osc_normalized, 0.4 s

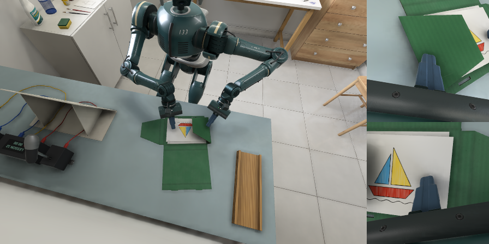R 484 180 25, 37 32 -87, 66 -75 0, 0. L 394 346 34, 70 -21 -68, -14 -98 15, 0. Base. Camera 839 394 790, -46 -20 -87, -43 90 2

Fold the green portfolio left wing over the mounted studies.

[0.000, 0.000, 0.000, 0.000, 0.000, 0.000, 1.00, 0.125, -0.092, 0.084, 0.158, 0.086, -0.406, 1.00, 0.000, 0.000, 0.000]
